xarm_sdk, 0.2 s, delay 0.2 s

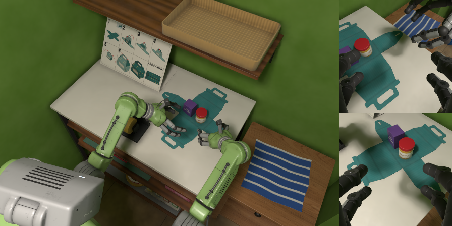R 659 -130 176, 54 55 -64, 72 -70 0, 78, tips 19 -47 146, 18 47 146, -18 47 146, -18 -46 146. L 617 6 223, 48 -60 -64, -78 -62 0, 100, tips 18 58 146, 18 -58 147, -18 -58 147, -18 58 147. Base. Camera 20 -280 1232, 50 27 -82, 47 -88 -1
right.set_servo_cartesian([659.2, -129.7, 175.8, 179.8, -50.2, 46.1])
right.set_gripper_position(524)
right.move_thumb(18.6, -46.9, 146.5)
right.move_index(18.4, 46.8, 146.5)
right.move_middle(-18.4, 46.8, 146.2)
right.move_ring(-18.4, -46.3, 146.3)
left.set_servo_cartesian([617.3, 6.5, 223.0, -179.9, -50.1, -51.4])
left.set_gripper_position(673)
left.move_thumb(18.4, 58.0, 146.4)
left.move_index(18.4, -57.9, 146.9)
left.move_middle(-18.4, -57.9, 146.9)
left.move_ring(-18.4, 57.9, 146.9)
base.move(0.0, 0.0, 0.0)

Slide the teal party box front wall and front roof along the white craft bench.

right.set_servo_cartesian([659.1, -130.4, 175.6, 179.8, -50.1, 46.1])
right.set_gripper_position(527)
right.move_thumb(18.6, -47.4, 146.4)
right.move_index(18.4, 47.3, 146.4)
right.move_middle(-18.4, 47.1, 146.2)
right.move_ring(-18.4, -46.6, 146.3)
left.set_servo_cartesian([617.2, 5.8, 223.0, -179.9, -50.1, -51.4])
left.move_thumb(18.4, 57.6, 147.2)
left.move_index(18.4, -58.2, 146.8)
left.move_middle(-18.4, -58.2, 146.8)
left.move_ring(-18.4, 58.3, 146.8)
base.move(-53.1, -40.3, -0.9)
